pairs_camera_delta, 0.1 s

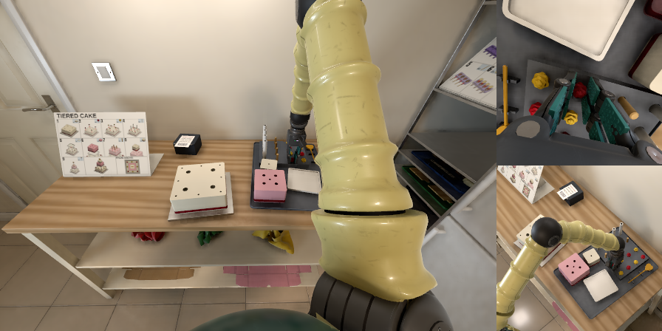R 223 -39 961, 0 78 62, -100 -4 5, 21. Base. Head -37 38. Camera 616, 0 -78 -62

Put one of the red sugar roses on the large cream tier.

position x=+0 y=-5 z=-5 grip=-7 | base forward=+0 left=+0 turn_left=+0.0 | head pan=+0.1 tilt=+0.0
